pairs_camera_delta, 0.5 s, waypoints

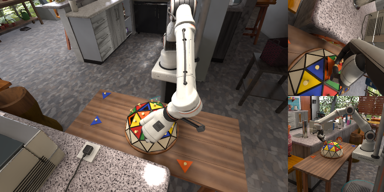R 52 166 719, -4 16 99, -73 67 -14, 1, tips 24 49 155, 26 80 157, 9 63 92, -14 60 82, -31 59 74. Base. Camera 789, -4 -71 -70

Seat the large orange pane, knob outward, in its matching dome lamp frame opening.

position x=+0 y=+2 z=+17 rotation rx=-0.7 ry=-1.7 rz=+2.6 grip=-1 thumb thumb_x=+1 thumb_y=+3 thumb_z=-1 index index_x=+1 index_y=-4 index_z=-2 middle middle_x=+0 middle_y=+0 middle_z=+0 ring ring_x=+0 ring_y=+0 ring_z=+0 little little_x=+1 little_y=+0 little_z=+0 | base forward=+0 left=+0 turn_left=+0.0
